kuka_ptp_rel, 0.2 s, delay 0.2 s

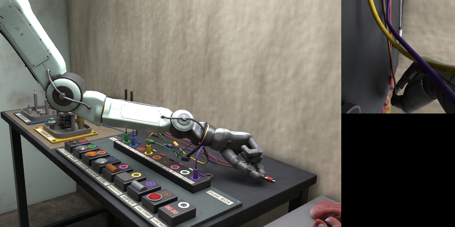R joints 65 24 56 -43 -15 -21, 334 -709 37, -37 -78 -50, 88 -47 8, 0, tips 18 42 149, 22 70 151, 8 53 78, -13 50 70. Torso joints 753. Base. Camera -654 -830 476, 89 36 -27, 38 -93 2

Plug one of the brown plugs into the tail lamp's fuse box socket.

PTP_REL {A1 0.53, A2 0.26, A3 2.22, A4 9.40, A5 -2.57, A6 -8.21}
